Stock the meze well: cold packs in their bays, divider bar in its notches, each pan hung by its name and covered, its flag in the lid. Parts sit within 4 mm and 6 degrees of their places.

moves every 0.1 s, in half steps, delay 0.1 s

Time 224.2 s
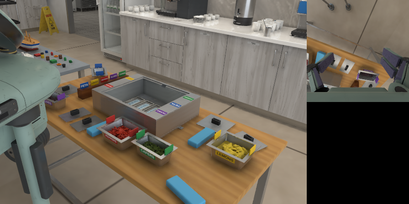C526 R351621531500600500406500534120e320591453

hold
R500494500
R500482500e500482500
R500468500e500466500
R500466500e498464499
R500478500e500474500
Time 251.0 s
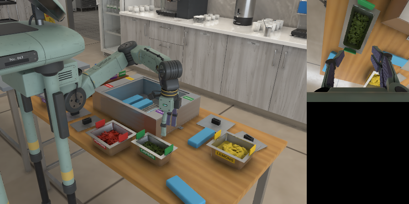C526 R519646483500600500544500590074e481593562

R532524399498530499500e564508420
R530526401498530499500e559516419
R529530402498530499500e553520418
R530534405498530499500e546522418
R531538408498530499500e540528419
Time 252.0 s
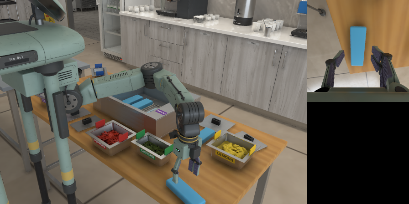C526 R531663439500600501581500559074e502603524

R503520499
hold
hold
R500500500
hold
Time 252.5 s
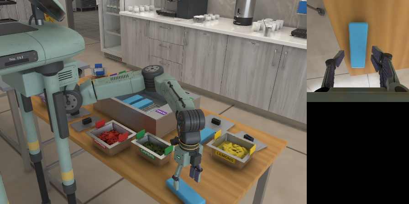C526 R532668437500600500581500558074e503605523

R500502500
R500512500
R500522500501502498500
R500536500
R500544500500500500460
R500536500500500500460
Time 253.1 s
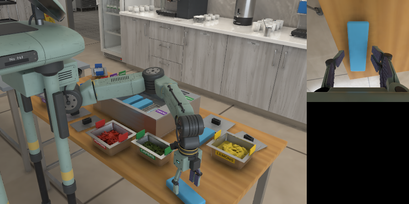C526 R532675437500600500582500558073e504609523

R503522499500500500460
R500510500500500500460
R500502500500500500460
R500500500500500500490
R500500500500500500490
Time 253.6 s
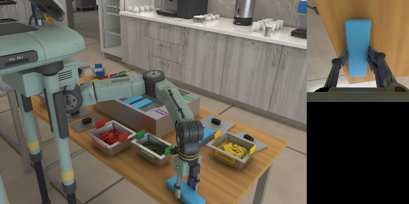C526 R532678437500600500582500557055e504611523

R500500500500500500490
hold
hold
hold
R500492500e498488503
R500480500
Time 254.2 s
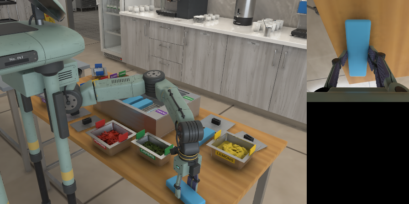C526 R532678437500600500582500557054e504611523

R499458502
R500438504
R498420518500506500500e489460517
R494410534500510500500e484454528
R491412554500514500500e478454545
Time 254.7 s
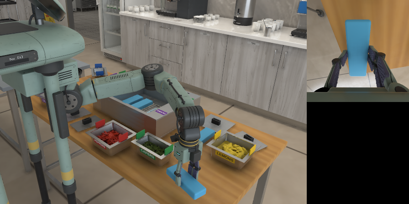C526 R532661441501600500584499554054e502602527

R489422569500520500500
R488436582502524501500
R487444591502526501500
R486456596502526501500e459488578
R486462600500528500500e454490580
